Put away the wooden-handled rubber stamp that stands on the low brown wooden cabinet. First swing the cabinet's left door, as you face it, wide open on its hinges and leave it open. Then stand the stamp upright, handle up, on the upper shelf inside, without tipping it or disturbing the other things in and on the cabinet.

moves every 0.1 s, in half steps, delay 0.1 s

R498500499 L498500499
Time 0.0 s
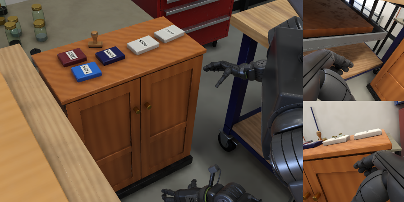C542 R565728542418552476460479589080t513490603i518589604m503590605r489590602l476588586e647690473 L525735413486560579594482530081t513510603i518411604m503411605r489410602l476412586e608697334

R492498497506500499500
R480496494514502497500
R463492488525504494500
R449490484533506492500
R437488479540508492500t500506501i500494501m500494500r500494500l500496502
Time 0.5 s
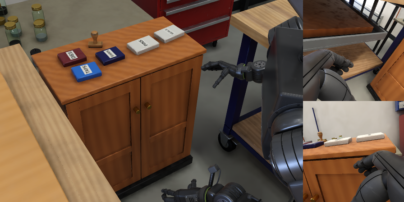C542 R563728542419555480461474588080t513490603i518589604m503590605r489590602l476588586e646691471 L525735413486560579594482530081t513510603i518411604m503411605r489410602l476412586e608697334

R433486479543508492500t500511501i500489501m500488500r500488500l500491504
R431486478546510491500t500511501i500487501m500488500r500488500
R431484478546508491500t500512500i500489500m500488500r500488500l500495502
R431484478546510491500t500511500i500490500m500489500r500489500l501493502e466524479
R431482475544508490500t500505500i500499500m500499500r500495500l501493502e466522483
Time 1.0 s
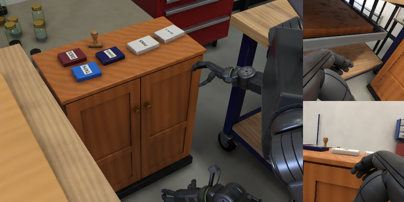C542 R548726538422563506464448577056t513505605i518573606m503574605r490574602l476578590e641696466 L525735412486560579594482530081t513510603i518411604m503411605r489410602l476412586e608697334

R431482475544510490500t501516498i500493499m500496499r500496500l500493501e471518494
R431480475545510488500t500503500i500497500m500497500e484508521
R432478473545510488500t500509499i500494500m500495500l500498500e493502541
R434478473545508488500t499495500i500501500m500499500e490502546
R435478471542508489500e477510537
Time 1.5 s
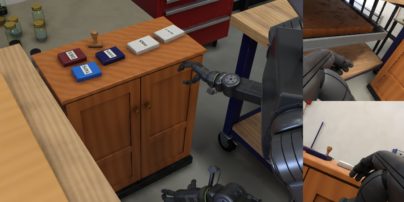C542 R534722534429562532464428559037t513517604i518566605m503567605r490568602l477570591e636699467 L525735412486560579594482530081t513510603i518411604m503411605r489410602l476412586e608697334

R433476472542510489500e465518523
R431474471544510487500e457520520
R432474469545510488500e452520520
R434474470545510488500e449520513
R435474468544510487500e442522501
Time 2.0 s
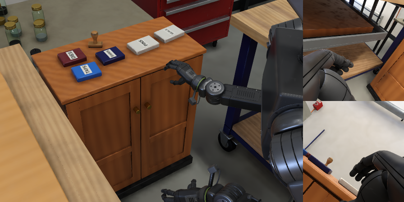C542 R520717529437554556460416537044t512511604i518568605m503568605r490568602l477570591e629702472 L525735412486560579594482530081t513510603i518411604m503411605r489410602l476412586e608697334

R435474468544510487500e442520506
R436474467544510487500e443516516
R438472468544510487500e441514515
R438472468544510487500e437514505
R441474470541510488500e440514498
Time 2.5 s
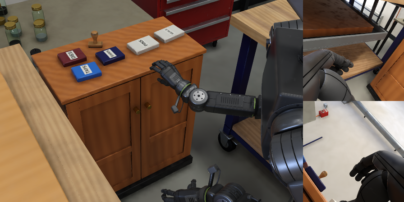C542 R507711523447538576454412512044t512511604i518568605m503568605r490568602l477570591e616706474 L525735412486560579594482530081t513510603i518411604m503411605r489410602l476412586e608697334

R445474470538508488500e446510504
R457478475530508490500e456506513
R467484481523506493500e468500517
R480490487515504495500e479500515
hold
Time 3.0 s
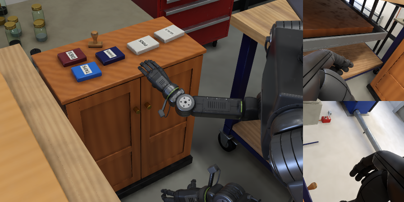C542 R497706518454522586448415494044t512511604i518568605m503568605r490568602l477570591e605708476 L525735412486560579594482530081t513510603i518411604m503411605r489410602l476412586e608697334

hold
hold
hold
R500502500 L503502499
R500510500e500510500 L503510499e500510500
R500520500e500520500 L500520500e500520500
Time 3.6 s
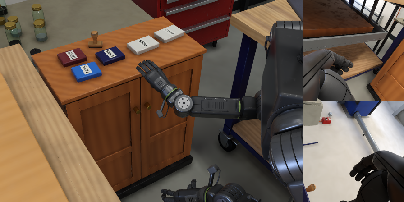C542 R496706517454521587447415493044t512511604i518568605m503568605r490568602l477570591e604708477 L525735412486560579594482530081t513510603i518411604m503411605r489410602l476412586e608697334

R501532498e502534501 L500534500e500536500
R501544498e502544501 L500544500e500546500
R501556498e502552501 L500556500e500552500
R502562501e499554502 L501562498e499554502
R502562501e499554502 L501562498e501554503
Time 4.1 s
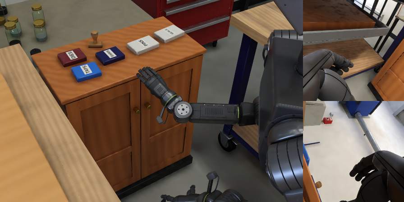C542 R496713517454521587447415493044t512511604i518568605m503568605r490568602l477570591e604715477 L525743412486560579594482530081t513510603i518411604m503411605r489410602l476412586e608704335

R500558500e500554500 L501558498e502554501
R500554500e500554500 L500556500e500554500
R500552500e500554500 L500554500e500554500
R500550500e500554500 L500552500e500554500
R501552498e500554500 L501552498e500554500
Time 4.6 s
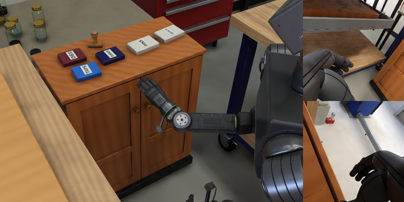C542 R496727517454521587447415493044t512511604i518568605m503568605r490568602l477570591e604726477 L525756412486560579594482530081t513510603i518411604m503411605r489410602l476412586e608715335

R501554498e500554500 L501554498e500554500
R501552498e501554498 L501554498e500554500
R500554500e500554500 L502554501e500554500
R500550500e500554500 L502550501e500554500
R500552500e500554500 L500552500e500554500
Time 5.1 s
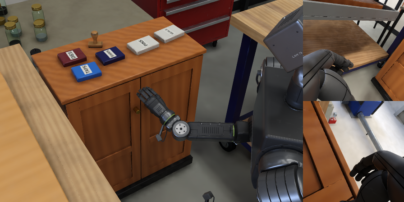C542 R496738517454521587447415493044t512511604i518568605m503568605r490568602l477570591e604738477 L525768412486560579594482530081t513510603i518411604m503411605r489410602l476412586e608726335

R501552498e500554500 L500552500e500554500
R501552498e501554498 L501554498e500554500
R501554498e500554500 L501554498e500554500
R500554500e500554500 L501554498e500554500
R502552501e500554500 L500552500e500554500
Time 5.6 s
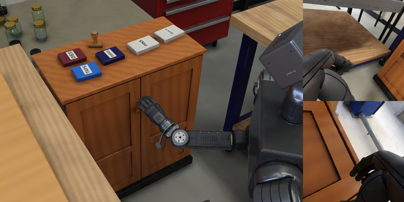C542 R496749517454521587447415493044t512511604i518568605m503568605r490568602l477570591e604749477 L525779412486560579594482530081t513510603i518411604m503411605r489410602l476412586e608738335

R500552500e500554500 L500554500e500554500
R501552498e500554500 L500552500e500554500
R501548498e501554498 L500548500e499554497
R500540500e501554498 L500540500e499552497
R502528501e501542498 L500528500e499540497
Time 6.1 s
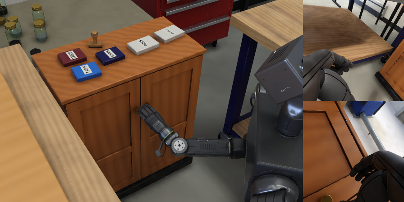C542 R496760517454521587447415493044t512511604i518568605m503568605r490568602l477570591e604760477 L525790412486560579594482530081t513510603i518411604m503411605r489410602l476412586e608749335

hold
hold
L503502499
hold
hold
hold
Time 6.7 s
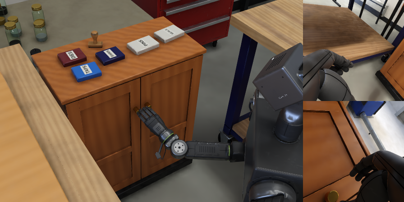C542 R496763517454521587447415493044t512511604i518568605m503568605r490568602l477570591e604765477 L525793412486560579594482530081t513510603i518411604m503411605r489410602l476412586e608754334

R490508520t501505500i500495500m500495500r500495500l500494500
R480514539
R471516553m500495500
R471516553t500504500m500500501
R474512550t501511499i500495500m500498500
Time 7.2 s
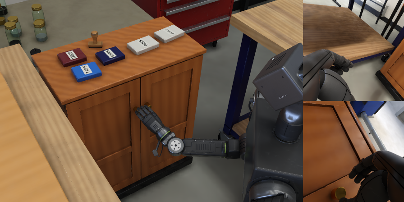C542 R494765522455521587448415493035t513515604i518563605m503563605r490563602l477564591e601765480 L525793412486560579594482530081t513510603i518411604m503411605r489410602l476412586e608754334

R478510543t500501500i500499500m500499500
R486506529t500497501 L500500500
Rt499495501
hold
Rt500503500i500497500m500497500r500497500l500497500
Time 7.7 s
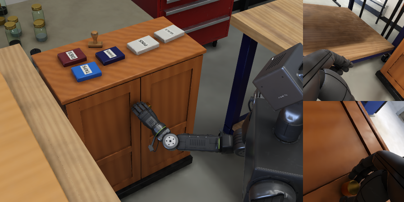C542 R489767531454521587447415493032t513517605i518562605m503562605r490563602l477564591e596764484 L525793413486560579594482530081t513510603i518411604m503411605r489410602l476412586e608754334

Rt500506500i500495500m500495500r500495500l500495500
Ri500495500m500495500r500495500l500495500
Rt500505500i500495500m500495500r500495500l500495500
Rt500505500i500495500m500495500r500495500l500495500
Ri500495500m500495500r500495500l500495500
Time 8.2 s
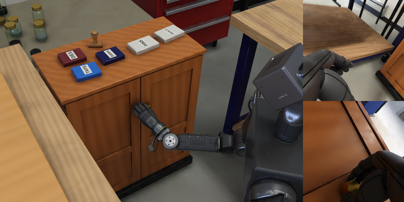C542 R489767531454521587447415493020t513523605i518555605m503556605r490556602l477557592e596764484 L525793413486560579594482530081t513510603i518411604m503411605r489410602l476412586e608754335

Rt500499500i500499500m500495500r500494500l500495500
Rt500507498i500496499m500499499r500495500l500495500
Rt502519494i499491497m500497498
Rt503529488i499486495m500494497
Rt503529487i499484494m500492496
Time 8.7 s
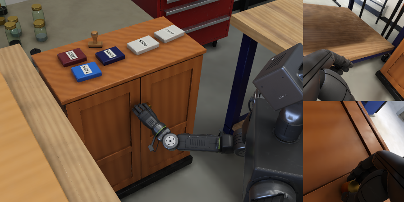C542 R489767531454521587447415493015t513525604i517554605m503554605r490549602l477550592e596764484 L525793413486560579594482530081t513510603i518411604m503411605r489410602l476412586e608754335

Rm501491496r500499500l500499500
hold
Rr500499500
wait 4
R500496496
hold
hold
hold
R512496474500504500500
R522496450500506500500
R531496420500510500500e525514445
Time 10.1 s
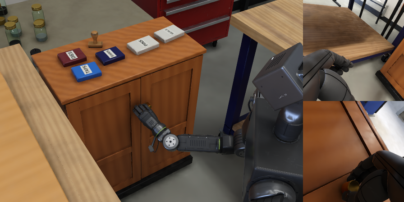C542 R490767530455521587447415493015t512526604i517553605m503554605r490548602l477549592e596764484 L525793413486560579594482530081t513510603i518411604m503411605r489410602l476412586e608754335

R534496401500514500500e524512454
R530496389500516500500e517508466
R524496387500516500500e507506474
R518496389500514500500e495504471
R512496394500514500500t503522491i500489496m500494497e489506458
